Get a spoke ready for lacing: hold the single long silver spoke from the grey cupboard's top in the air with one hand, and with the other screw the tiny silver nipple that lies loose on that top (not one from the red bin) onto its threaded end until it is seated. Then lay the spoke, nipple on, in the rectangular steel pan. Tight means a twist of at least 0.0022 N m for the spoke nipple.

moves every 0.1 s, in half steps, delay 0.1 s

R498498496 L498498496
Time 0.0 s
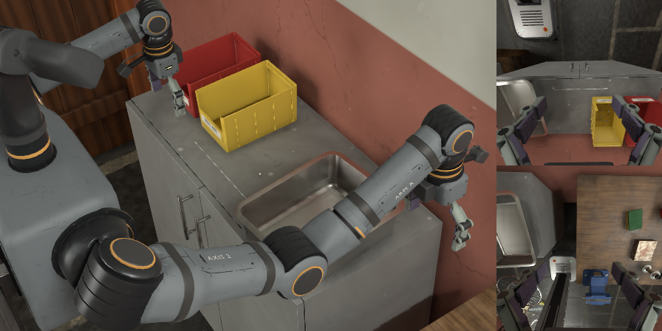C543 R562759483500600500553500415106e497730442 L432770598500600500447500585106e360729562

R498502496 L498502496
R498512496e503510501 L498512496e505520497
R498528496e503526501 L496526495e504534500
R498542496e503540501 L497540497e504550500
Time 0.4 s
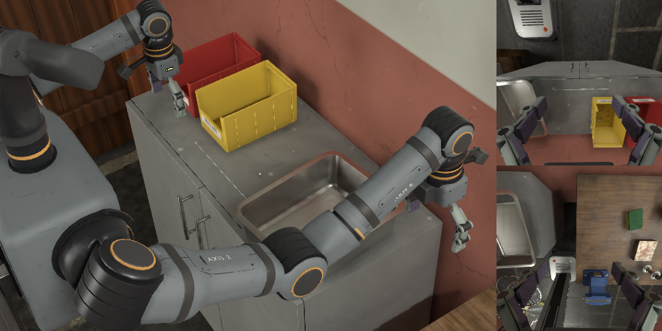C543 R562761483500600500553500415106e497731442 L432771598500600500447500585106e361730562

R499554498e501548502 L498552496e505558497
R499558498e500550500 L498556496e506562495
R498558496e500550500 L498556496e506562495
R498550496e500546500 L497550497e505558498
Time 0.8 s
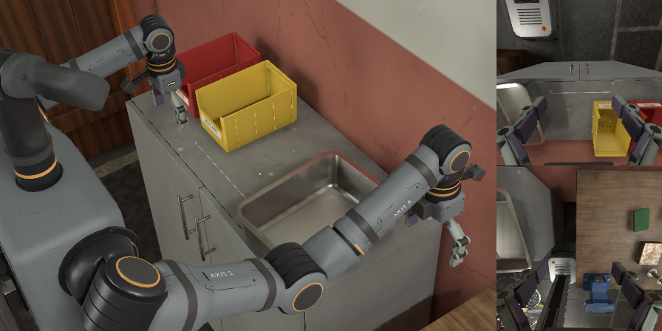C543 R562771483500600500553500415106e496740442 L432782598500600500447500585106e360739561

R498546496e503544501 L497546497e505556497
R498546496e503544501 L497546497e505556497
R498546496e503544501 L498544496e506556499
R498548496e503546501 L498544496e506556499
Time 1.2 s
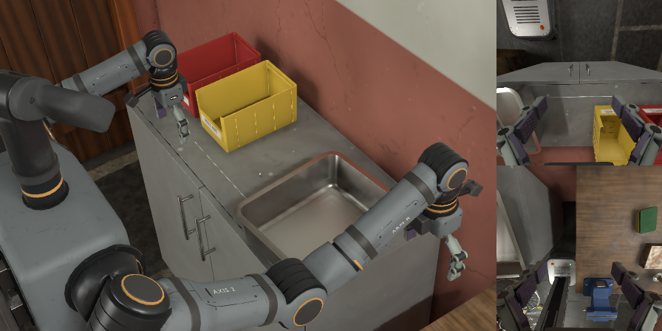C543 R562782483500600500553500415106e496752442 L432792598500600500447500585106e360751561

R498548496e503546501 L498546496e506556499
R498546496e503546501 L498546496e506556499
R498542496e503544501 L498542496e506554499
R498532496e503538503 L497532497e505548502
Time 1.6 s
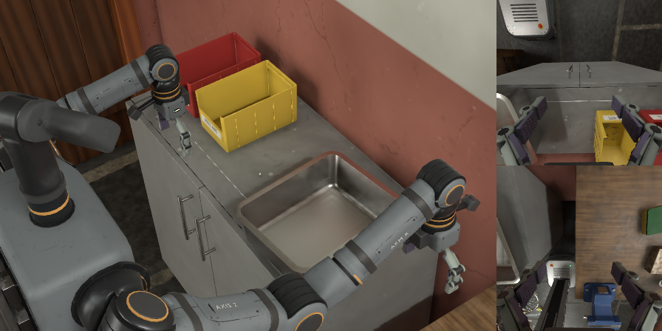C543 R562791483500600500553500415106e496761442 L432801598500600500447500585106e360760561

R499518498e503522503 L497518497e505532502
R499506498
hold
hold
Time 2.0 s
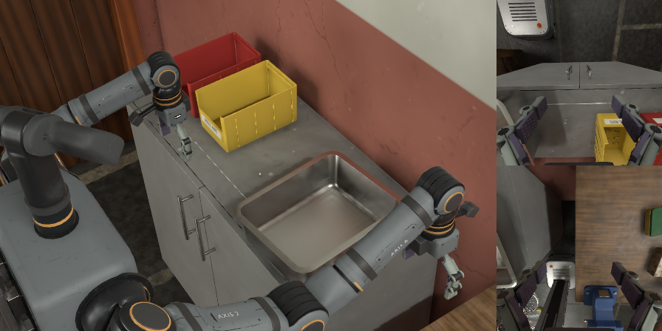C543 R562793483500600500553500415106e497764442 L432804598500600500447500585106e360763562

hold
R498500496
L498498496500500500460
L500500504503510501460
L501504517507524501460
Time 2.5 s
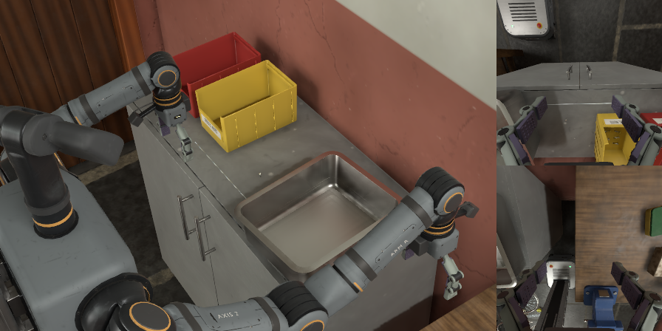C543 R562793483500600500553500415106e497764442 L432804598500600500447500585106e360764562

L504508527512538501460
L505508531512542501460
L504508529511544504460
L504508527511542506470
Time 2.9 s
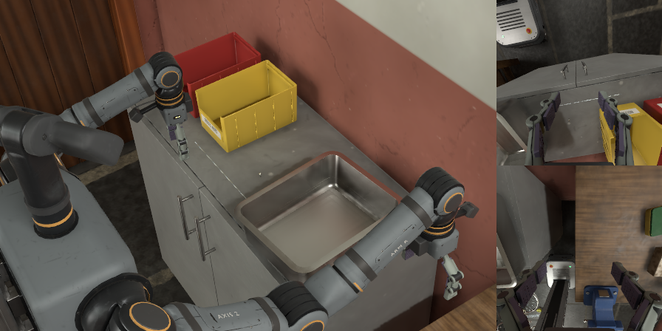C543 R562793483500600500553500415106e497764442 L432805602499600505466495594060e363767561

L505508524511542506500
L505508524510542508500
L504508522509544509500
L505508520509544511500
